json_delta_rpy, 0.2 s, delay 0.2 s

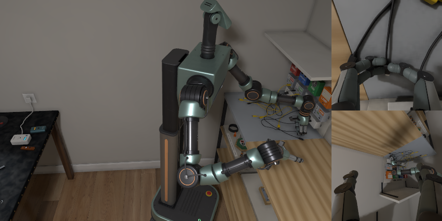R 476 -178 286, 30 76 -58, -93 36 0, 126, tips 0 -75 146, 12 74 147, -12 74 147. L 605 362 -2, 6 2 -100, -36 93 0, 3, tips 0 10 127, 12 -9 128, -12 -11 130. Base. Camera 324 -1097 1096, -32 73 -60, 91 40 0

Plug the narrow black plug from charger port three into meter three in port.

{"left": {"grip": 0.16, "thumb": {"thumb_x": 0.0, "thumb_y": 2.9, "thumb_z": 1.4}, "index": {"index_x": 0.0, "index_y": -3.9, "index_z": 1.0}, "middle": {"middle_x": 0.0, "middle_y": -3.1, "middle_z": 0.9}}}
